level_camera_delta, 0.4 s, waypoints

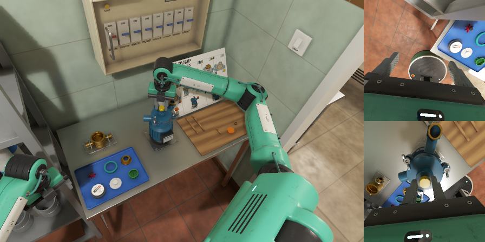R -19 765 702, 0 100 0, 99 0 -11, 31. L -352 790 286, 0 100 0, 63 0 78, 110. Base. Camera 996, 7 77 63, 100 -9 0

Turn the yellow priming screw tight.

R501500499500424500500 L500500500 B500500500
